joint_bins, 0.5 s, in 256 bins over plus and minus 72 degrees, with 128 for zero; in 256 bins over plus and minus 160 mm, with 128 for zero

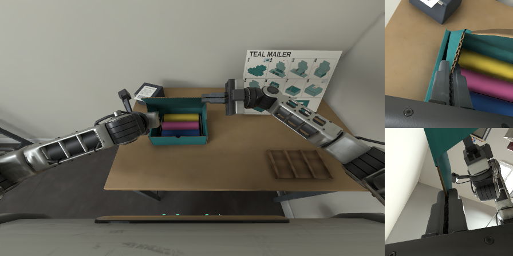R joints 36 42 -49 94 143 -54 57, 433 -41 245, -2 100 1, -82 -1 -57, 2. L joints 36 47 -65 131 6 -85 78, 439 168 145, 74 4 -67, 9 -99 5, 2. Torso joints 472. Base. Head 0 55. Camera 112 0 534, 57 0 -82, 0 -100 0

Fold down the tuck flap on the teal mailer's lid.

128 128 128 129 128 129 129 1 128 130 127 129 128 131 125 52 128 128 128 128 128 128
